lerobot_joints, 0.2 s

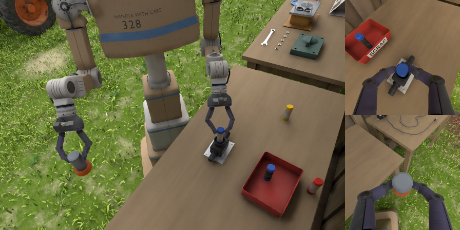R joints 14 3 3 115 12 -89 82, 491 -338 1084, 62 -7 -78, -12 -99 0, 33, tips 0 -26 145, 0 24 146. L joints -3 -1 -12 112 5 -70 85, 436 189 986, 61 -13 -78, -20 -98 0, 26, tips 0 21 146, 0 -22 146. Torso joints 688. Base. Camera 963 -24 1711, -67 4 -74, 18 98 -11
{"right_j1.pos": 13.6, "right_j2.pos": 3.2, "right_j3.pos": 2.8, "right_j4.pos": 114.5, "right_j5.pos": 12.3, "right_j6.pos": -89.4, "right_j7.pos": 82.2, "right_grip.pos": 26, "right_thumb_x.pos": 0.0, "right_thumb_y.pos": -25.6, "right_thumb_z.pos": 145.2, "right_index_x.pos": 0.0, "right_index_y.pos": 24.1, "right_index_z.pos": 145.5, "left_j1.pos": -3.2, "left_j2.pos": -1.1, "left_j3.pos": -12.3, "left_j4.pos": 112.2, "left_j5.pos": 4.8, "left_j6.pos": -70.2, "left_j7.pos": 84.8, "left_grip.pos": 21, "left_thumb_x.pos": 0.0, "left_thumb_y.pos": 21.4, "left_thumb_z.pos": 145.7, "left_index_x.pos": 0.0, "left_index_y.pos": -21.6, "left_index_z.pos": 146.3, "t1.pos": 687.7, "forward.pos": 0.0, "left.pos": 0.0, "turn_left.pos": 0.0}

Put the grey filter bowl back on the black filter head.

{"right_j1.pos": 13.6, "right_j2.pos": 3.3, "right_j3.pos": 2.8, "right_j4.pos": 114.6, "right_j5.pos": 12.3, "right_j6.pos": -89.5, "right_j7.pos": 82.2, "right_grip.pos": 15, "right_thumb_x.pos": 0.0, "right_thumb_y.pos": 0.9, "right_thumb_z.pos": 134.4, "right_index_x.pos": 0.0, "right_index_y.pos": -13.0, "right_index_z.pos": 128.5, "left_j1.pos": -3.2, "left_j2.pos": -0.8, "left_j3.pos": -12.7, "left_j4.pos": 113.9, "left_j5.pos": 5.3, "left_j6.pos": -71.9, "left_j7.pos": 84.7, "left_grip.pos": 40, "left_thumb_x.pos": 0.0, "left_thumb_y.pos": 35.4, "left_thumb_z.pos": 145.7, "left_index_x.pos": 0.0, "left_index_y.pos": -34.6, "left_index_z.pos": 146.3, "t1.pos": 687.7, "forward.pos": 0.0, "left.pos": -0.1, "turn_left.pos": 0.0}
